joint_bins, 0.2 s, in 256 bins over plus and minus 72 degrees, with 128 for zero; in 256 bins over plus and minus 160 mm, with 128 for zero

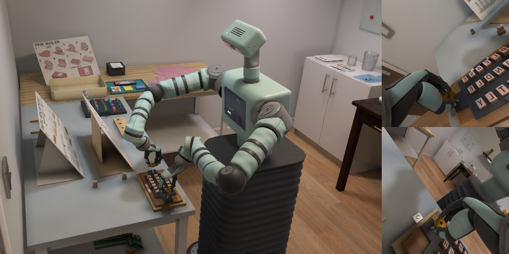R joints 79 31 -79 77 152 -126 -86, 421 -96 74, 0 0 -100, -98 -21 0, 18, tips 14 23 104, 20 54 106, 6 53 105. L joints 63 45 -76 125 66 -117 141, 420 105 74, 0 0 -100, -98 -18 0, 18, tips 13 -23 105, 19 -54 106, 5 -54 105. Torso joints 248. Base. Camera 849 1286 970, -36 -82 -44, -93 37 5

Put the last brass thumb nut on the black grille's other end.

127 126 128 126 126 128 127 10 128 128 128 128 128 128 128 128 128 127 127 127 127 125 130 127 10 128 128 128 128 128 128 128 128 128 128 128 128 128
